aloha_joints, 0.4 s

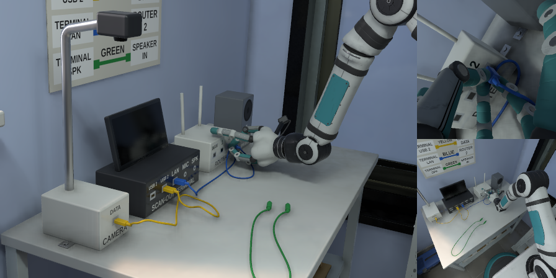R joints 15 51 110 -4 -59 -161, 753 -164 901, 96 -19 -21, -14 34 -93, 4, tips 0 -5 142, 89 -29 145, 6 15 147, -8 2 144, -89 -29 145. Torso joints 669. Camera 127 1145 1376, 45 -84 -30, -87 -49 5
[0.253, 0.895, 1.920, -0.063, -1.032, -2.807, 0.02, 0.000, -0.005, 0.142, 0.089, -0.029, 0.145, 0.006, 0.015, 0.147, -0.008, 0.002, 0.144, -0.089, -0.029, 0.145, 0.669]

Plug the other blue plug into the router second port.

[0.253, 0.897, 1.922, -0.062, -1.040, -2.807, 0.18, 0.000, -0.023, 0.147, 0.110, -0.036, 0.131, 0.014, 0.018, 0.146, -0.015, 0.018, 0.147, -0.111, -0.036, 0.131, 0.669]
